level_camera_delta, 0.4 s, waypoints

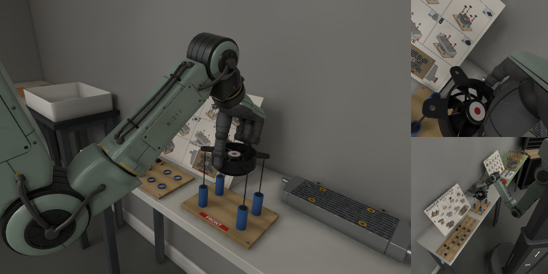R 81 275 558, 0 100 -1, 66 0 76, 74, tips 20 -7 149, 19 119 150, 8 54 76, -14 52 67. Base. Camera 445, 1 39 92, 100 -4 0

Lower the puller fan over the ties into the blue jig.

R500529500500501501485t500540502i502462502m500499501r500500500 B500500500
